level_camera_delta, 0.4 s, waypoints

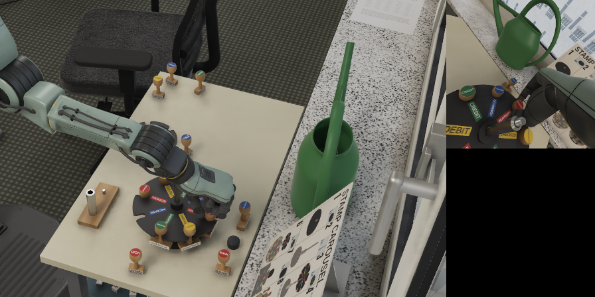R 25 1208 1028, 0 100 0, 100 0 8, 10, tips 19 35 149, 21 75 150, 8 54 76, -14 52 67. Camera 2032, 3 70 71, 100 -4 0

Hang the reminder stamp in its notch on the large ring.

R500500500500500500501t500499500i500501500m500499501r500500500
